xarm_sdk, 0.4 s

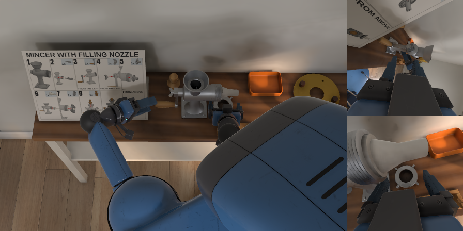R 518 -137 58, 73 -21 -65, -28 -96 0, 94. L 532 144 169, 28 -86 -42, -1 -44 90, 45. Base. Camera -56 197 1424, 39 -9 -92, -21 -98 1
right.set_servo_cartesian([517.7, -136.8, 58.2, 179.8, -49.7, -15.8])
right.set_gripper_position(848)
left.set_servo_cartesian([532.3, 143.7, 169.5, 114.8, -7.7, 14.5])
left.set_gripper_position(405)
base.move(0.0, 0.0, 0.0)

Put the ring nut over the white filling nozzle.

right.set_servo_cartesian([532.2, -141.6, 34.8, 180.2, -49.7, -15.9])
left.set_servo_cartesian([532.3, 143.6, 169.5, 114.8, -7.7, 14.5])
base.move(0.0, 0.1, 0.0)
